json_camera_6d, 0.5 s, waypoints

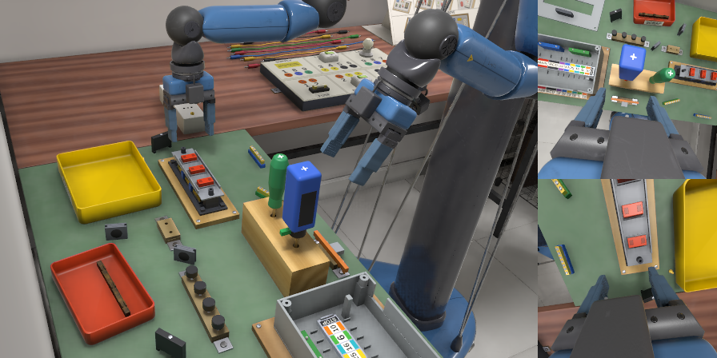R -166 -101 1188, -1 89 46, -89 20 -41, 72. L 119 -27 867, -51 80 30, -44 -55 71, 74. Base. Camera 684, 8 -82 -57
{"right": {"position": [-0.166, -0.101, 1.188], "rotation": [0.458, 0.414, -0.787, -0.889, 0.201, -0.412], "gripper": 0.072}, "left": {"position": [0.119, -0.027, 0.867], "rotation": [-0.738, -0.237, -0.632, -0.437, -0.546, 0.714], "gripper": 0.074}, "base": [0.000, 0.000, 0.000]}

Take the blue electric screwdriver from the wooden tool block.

{"right": {"position": [-0.210, -0.216, 1.347], "rotation": [0.438, 0.168, -0.883, -0.892, 0.199, -0.405], "gripper": 0.072}, "left": {"position": [0.118, -0.027, 0.866], "rotation": [-0.735, -0.233, -0.637, -0.444, -0.544, 0.712], "gripper": 0.074}, "base": [0.000, 0.000, 0.000]}
